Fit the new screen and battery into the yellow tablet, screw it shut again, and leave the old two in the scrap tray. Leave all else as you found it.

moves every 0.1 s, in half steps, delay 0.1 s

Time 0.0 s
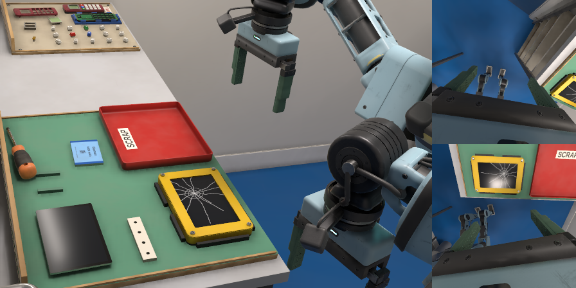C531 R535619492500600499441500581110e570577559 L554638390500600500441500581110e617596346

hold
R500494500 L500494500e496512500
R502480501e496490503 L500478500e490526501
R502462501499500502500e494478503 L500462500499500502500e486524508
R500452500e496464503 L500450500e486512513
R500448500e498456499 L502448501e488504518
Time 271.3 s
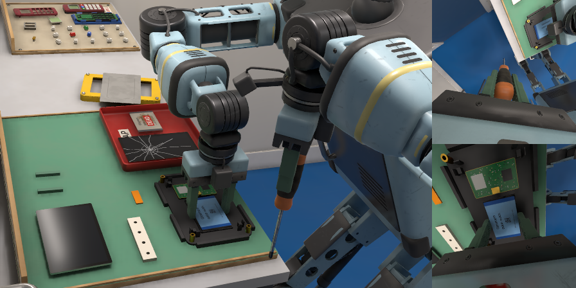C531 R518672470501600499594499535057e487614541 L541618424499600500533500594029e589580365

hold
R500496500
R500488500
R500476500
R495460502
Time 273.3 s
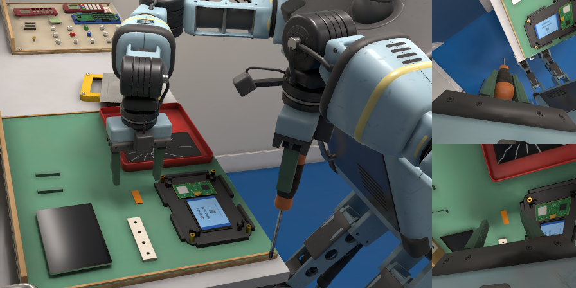C531 R482665481501600500594499535066e485609559 L541618424499600500533500594029e589580365

R500508500500500500467
R501510498
R501512498
R500524500
R500536500
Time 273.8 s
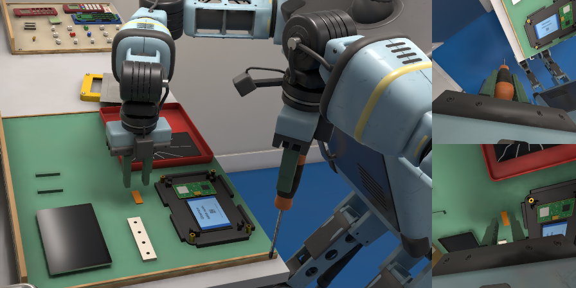C531 R482668481501600500594500535025e485610558 L541618424499600500533500594029e589580365

R500532500
R500520500
hold
hold
hold
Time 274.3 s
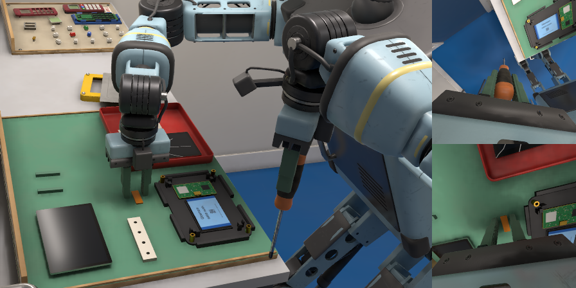C531 R482674481501600500594499535025e485613558 L541618424499600500533500594029e589580365

R500500500500500500474
hold
hold
hold
R500494500
R500480500
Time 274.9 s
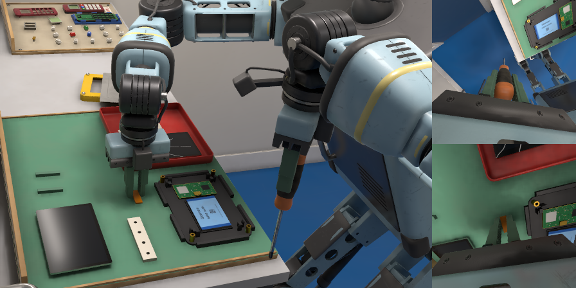C531 R482674481501600500594499535013e485613558 L541618424499600500533500594029e589580365

R504462500
R513444500
R539452503
R578482508
R602506510
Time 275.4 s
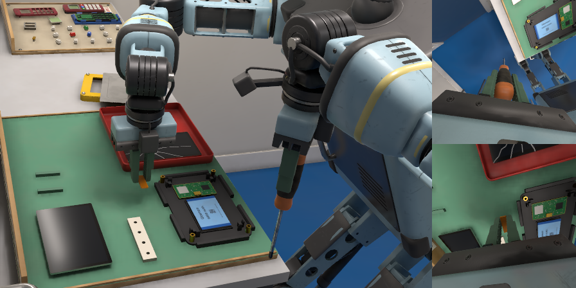C531 R486664481501600499594500535013e485608559 L541618424499600500533500594029e589580365

R604516509e501506489
R591516509
R567510507
R541506504
R518504501
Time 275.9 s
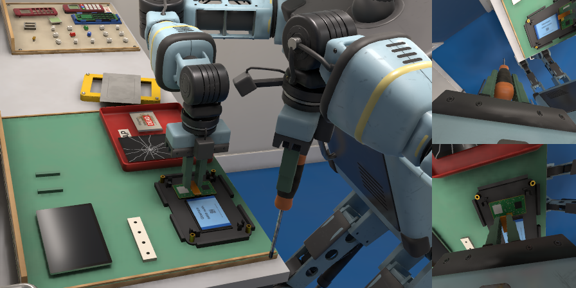C531 R511667483501600500594499535013e485610556 L541618424499600500533500594029e589580365

R504502500
hold
hold
R500510500
R500520500
R500520500
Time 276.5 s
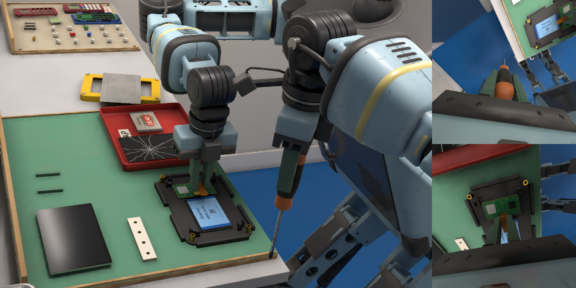C531 R513668483501600500594499535013e485611556 L541618424499600500533500594029e589580365

R498514499
R500512500
R500510500
R500508500
R500510500
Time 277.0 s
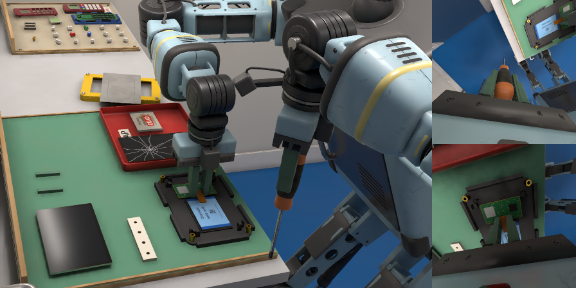C531 R513671483501600500594499535013e485613556 L541618424499600500533500594029e589580365

R500510500500500500500
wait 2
R500506500
R500500500
R500498500
R500494500
hold
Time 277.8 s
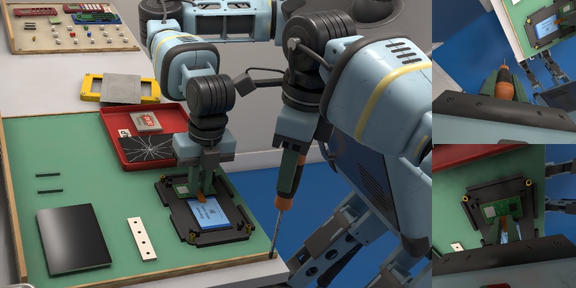C531 R513671483501600500594499535013e485613556 L541618424499600500533500594029e589580365

hold
hold
R500496500
R500494500
R500494500
hold
